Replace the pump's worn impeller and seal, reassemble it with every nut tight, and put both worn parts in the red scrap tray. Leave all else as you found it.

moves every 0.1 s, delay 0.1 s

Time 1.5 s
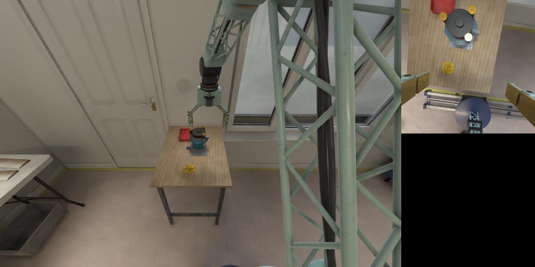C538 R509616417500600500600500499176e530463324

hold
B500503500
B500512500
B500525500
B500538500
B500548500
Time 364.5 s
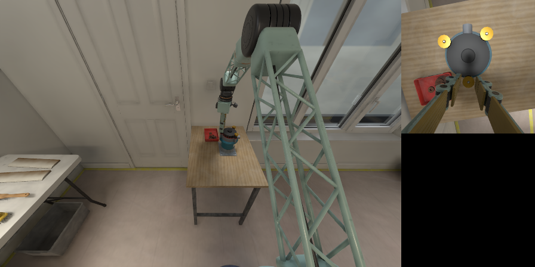C538 R540651466500600500476500403037e544500368

R500500500500458500500
R500500500500458500500
R500500500500458500500
R500500500500458500500
R500500500500457500500
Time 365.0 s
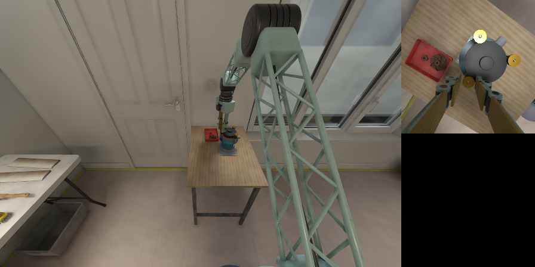C538 R540651466500600500549500413037e544500368

R500500500500458500500
R500500500500458500500
R500500500500458500500
R500500500500458500500
R500500500500458500500
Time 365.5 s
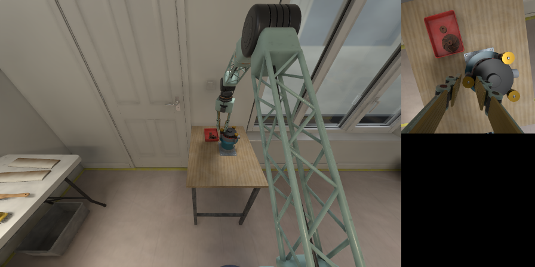C538 R540651466500600500596500471037e544500368

R500500500500457500500
R500500500500458500500
R500500500500458500500
R500500500500458500500
R500500500500458500500
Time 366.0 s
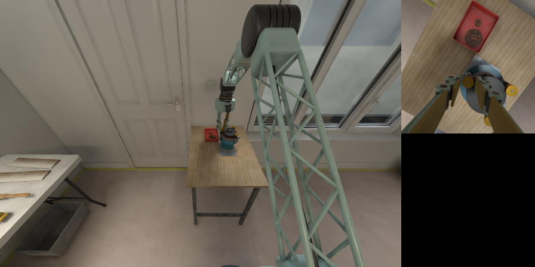C538 R540651466500600500589500546037e544500368

R500500500500458500500
R500500500501458500500
R500500500501458500500
R500500500500458500500
R500500500500458500500
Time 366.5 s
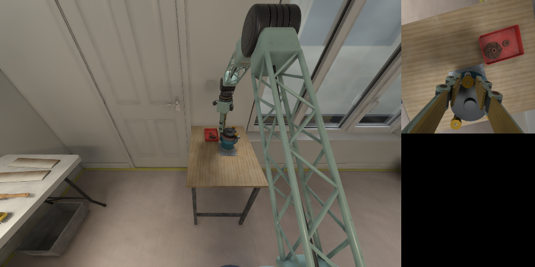C538 R540651466500600500532500595037e544500368

R500500500500458500477
R500499499500470500500
R500500500500486500500
hold
hold
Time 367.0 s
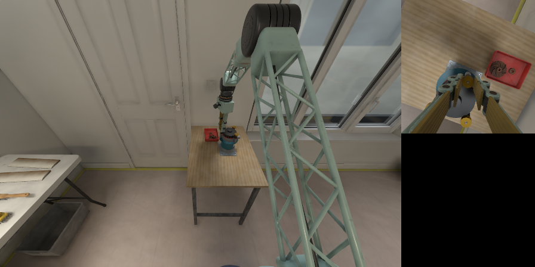C538 R540651465500600500475500597027e544500368

hold
R500500501500501500500
R500500501500513500500
R500500501500530500500
R500500500500541500500
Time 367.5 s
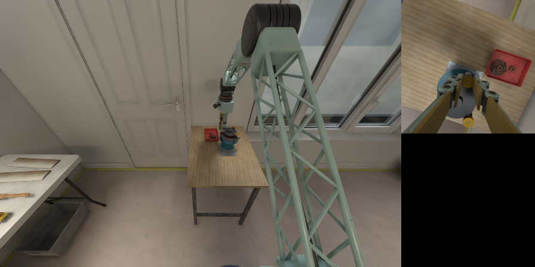C538 R540651465500600500487500599027e544500368

R500500500500544500500
R500500500500544500500
R500500500500543500500
R500500500500543500500
R500500500500543500500
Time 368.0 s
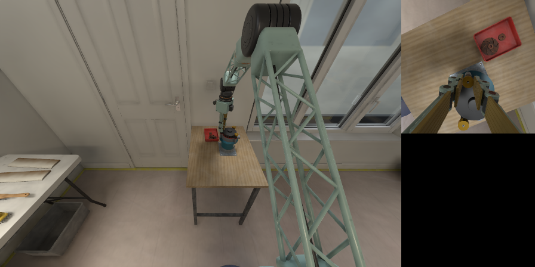C538 R540651465500600500560500580027e544500368

R500500500500543500500
R500500500500543500500
R500500500500543500500
R500500500500543500500
R500500500500544500500
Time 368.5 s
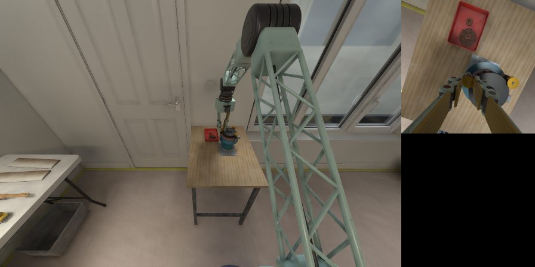C538 R540651465500600500599500514027e544500368

R500500500500543500500
R500500500500543500500
R500500500500543500500
R500500500500543500500
R500500500500543500500
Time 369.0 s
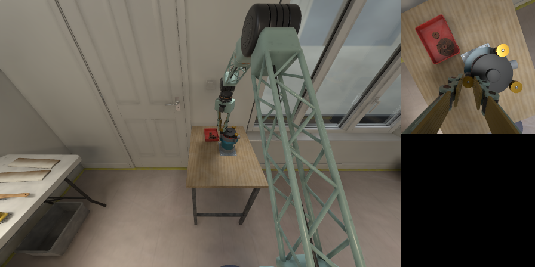C538 R540651465500600500580500440027e544500368

R500500500500543500500
R500500500500544500500
R500500500500544500500
R500500500500543500500
R499500500500543500500
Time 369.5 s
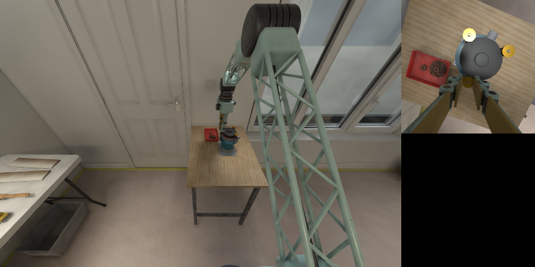C538 R540651465500600500515500401027e544500368

R499500500500543500500
R500500500500543500500
R500500501500544500500
R500500501500543500500
R500500501500532500500
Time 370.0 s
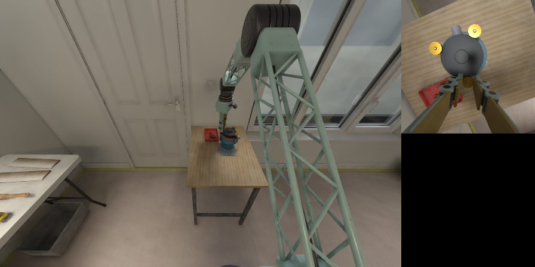C538 R540651465500600500441500419027e544500368

hold
hold
R500500500
R500500500500502500513
hold
hold
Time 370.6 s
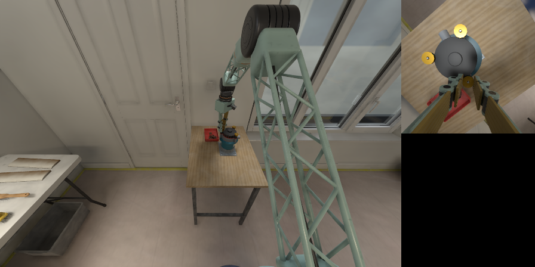C538 R540651465500600500427500432027e544500368

hold
R500500500500501500540
R500489500500501500540
R500474500500500500540
R505455495501500500540
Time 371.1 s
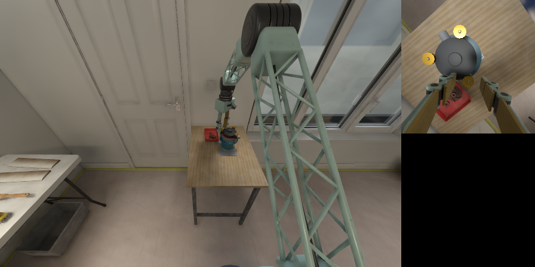C538 R540649465500600500426500433070e544500368

R512445489500500500540
R523445479500500500540
R532453472
R532465471
R525474477
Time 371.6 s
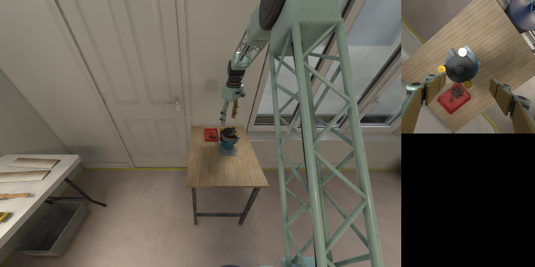C538 R550623456500600502426501433117e549484353

R514487487
R506495494
hold
hold
R500500500499500500500
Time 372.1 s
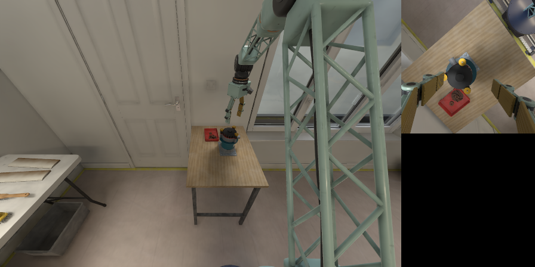C538 R556618451500600501426501433120e552478346

hold
hold
hold
hold
hold
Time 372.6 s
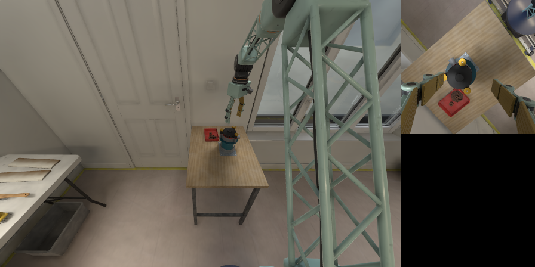C538 R556618451500600500426500433120e552478347

hold
hold
hold
hold
hold
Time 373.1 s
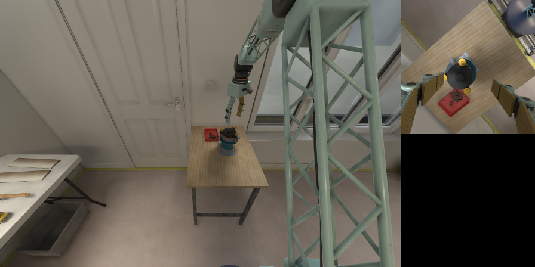C538 R556618451500600500426500433120e552478347

done
